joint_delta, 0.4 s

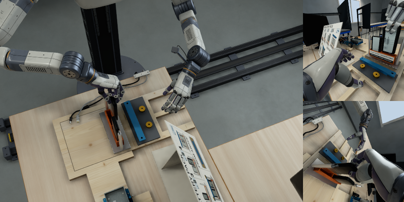R joints 57 54 -66 118 -108 52 141, 502 -120 210, 42 0 -91, 0 100 0, 10, tips 14 34 124, 24 59 126, 6 60 126, -10 43 56, -22 42 51. L joints 9 22 -14 100 70 -52 -14, 531 88 118, 3 -64 -77, -85 39 -36, 82, tips 15 2 124, 21 -95 126, 4 -95 125, -13 -95 121, -28 -97 106. Torso joints 731. Camera 1143 -249 1340, -45 20 -87, 37 93 2

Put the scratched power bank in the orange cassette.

R491531509499533488461490t502515495i498492497m500493496r500500500l501499501 L544521460462578488243499t500500500i500500500m500500500r500500500l500500500
